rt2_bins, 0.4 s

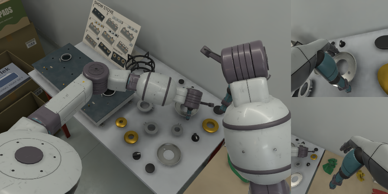R 718 -171 582, 0 0 -100, 100 0 0, 119, tips 21 -14 152, 30 130 154, 6 130 155. L 911 144 41, -1 7 -100, -68 -74 -4, 119, tips 26 17 151, 31 -129 154, 6 -127 154. Base. Camera 188 -366 1183, 40 48 -78, 77 -63 1

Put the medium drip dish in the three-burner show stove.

0 128 128 128 128 128 128 0 128 128 128 128 128 128 128 128 128 117 152 180 128 128 118 20 128 128 128 128 128 128 128 128 128 128 128 128
